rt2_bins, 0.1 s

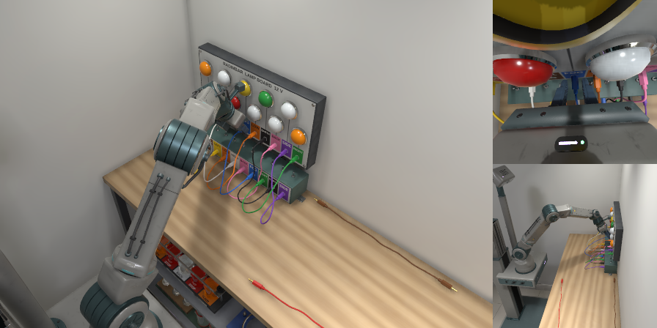R 699 242 165, 57 1 -82, 2 -100 0, 27. Base. Camera -46 -487 960, 54 50 -68, 69 -72 1

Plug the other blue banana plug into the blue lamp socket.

0 128 128 128 128 128 128 192 128 128 128
